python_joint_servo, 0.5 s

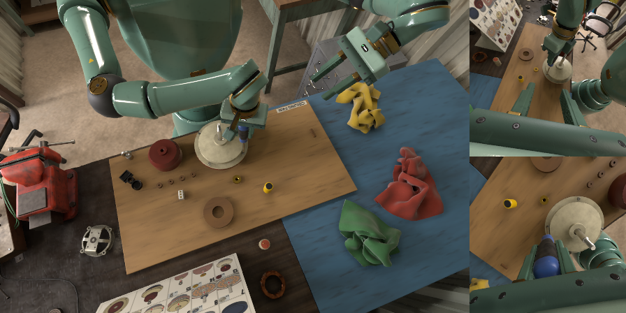R joints 93 2 -80 80 123 -121 -31, 484 52 215, 2 1 -100, -51 -86 -2, 29. L joints 84 57 -51 92 156 -109 -16, 500 237 359, -1 -71 -70, -100 1 0, 45. Torso joints 291. Base. Camera 770 -78 801, -36 13 -93, 34 94 0
right.servo_j([1.630, 0.031, -1.398, 1.396, 2.147, -2.106, -0.543])
right.gripper.move(0.029)
left.servo_j([1.475, 0.997, -0.891, 1.607, 2.716, -1.909, -0.272])
left.gripper.move(0.045)
torso.move(0.291)
base.move(0.000, 0.000, 0.000)

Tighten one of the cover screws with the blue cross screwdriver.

right.servo_j([1.766, 0.031, -1.594, 1.391, 2.204, -1.887, 0.374])
right.gripper.move(0.019)
left.servo_j([1.477, 0.995, -0.892, 1.603, 2.718, -1.912, -0.271])
